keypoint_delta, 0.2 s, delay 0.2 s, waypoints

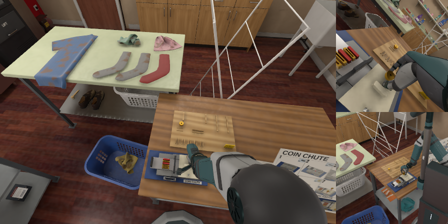R 111 762 252, 0 100 0, -1 0 100, 20, tips 15 22 125, 15 72 126, 7 43 74. Base. Head 85 55. Camera 825, 0 82 57, 100 0 0

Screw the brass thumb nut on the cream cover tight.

R500496500500500504500500496t500500500i500499500m500501498 B500500500 E500500
